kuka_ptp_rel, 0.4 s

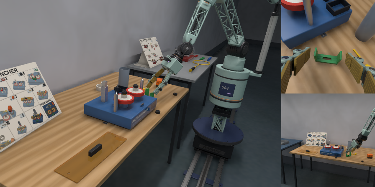R joints 24 44 113 -144 17 -22, 835 -423 74, 47 -39 -79, -64 -77 0, 104. Torso joints 39. Base. Camera 2154 94 570, -85 -39 -36, -45 89 9

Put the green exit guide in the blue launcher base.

PTP_REL {A1 0.13, A2 2.42, A3 -1.21, A4 -2.32, A5 1.01, A6 2.30}
